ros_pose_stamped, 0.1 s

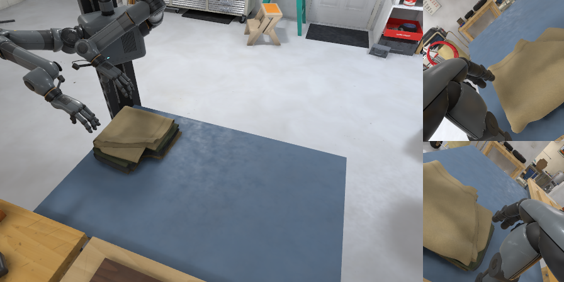R 557 -331 962, 13 10 -99, 83 54 16, 96, tips 17 -13 122, 29 106 123, 6 107 125, -18 107 121. L 427 -143 966, 14 9 -99, -85 -50 -16, 96, tips 17 12 122, 29 -106 123, 6 -107 125, -18 -107 121. Base. Camera 1557 -397 1701, -59 40 -70, 56 83 0
right_pose: {position: {x: 0.5572, y: -0.3308, z: 0.9618}, orientation: {x: 0.475, y: 0.876, z: 0.074, w: 0.034}}
right_gripper: {position: 0.0960}
right_thumb: {thumb_x: 0.0169, thumb_y: -0.0126, thumb_z: 0.1219}
right_index: {index_x: 0.0291, index_y: 0.1059, index_z: 0.1231}
right_middle: {middle_x: 0.0056, middle_y: 0.1068, middle_z: 0.1248}
right_ring: {ring_x: -0.0180, ring_y: 0.1068, ring_z: 0.1214}
left_pose: {position: {x: 0.4269, y: -0.1425, z: 0.9659}, orientation: {x: -0.866, y: 0.494, z: -0.038, w: 0.072}}
left_gripper: {position: 0.0960}
left_thumb: {thumb_x: 0.0171, thumb_y: 0.0125, thumb_z: 0.1220}
left_index: {index_x: 0.0291, index_y: -0.1062, index_z: 0.1232}
left_middle: {middle_x: 0.0056, middle_y: -0.1069, middle_z: 0.1247}
left_ring: {ring_x: -0.0180, ring_y: -0.1071, ring_z: 0.1210}
base: {forward: 0.0000, left: 0.0000, turn_left: 0.000}

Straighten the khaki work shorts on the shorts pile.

right_pose: {position: {x: 0.5577, y: -0.3355, z: 0.9755}, orientation: {x: 0.476, y: 0.877, z: 0.057, w: 0.028}}
right_thumb: {thumb_x: 0.0170, thumb_y: -0.0129, thumb_z: 0.1222}
right_index: {index_x: 0.0292, index_y: 0.1063, index_z: 0.1232}
right_middle: {middle_x: 0.0056, middle_y: 0.1076, middle_z: 0.1250}
right_ring: {ring_x: -0.0180, ring_y: 0.1070, ring_z: 0.1213}
left_pose: {position: {x: 0.4238, y: -0.1436, z: 0.9786}, orientation: {x: -0.865, y: 0.499, z: -0.028, w: 0.055}}
left_gripper: {position: 0.0959}
left_thumb: {thumb_x: 0.0169, thumb_y: 0.0126, thumb_z: 0.1223}
left_index: {index_x: 0.0293, index_y: -0.1065, index_z: 0.1238}
left_middle: {middle_x: 0.0056, middle_y: -0.1072, middle_z: 0.1248}
left_ring: {ring_x: -0.0182, ring_y: -0.1068, ring_z: 0.1207}
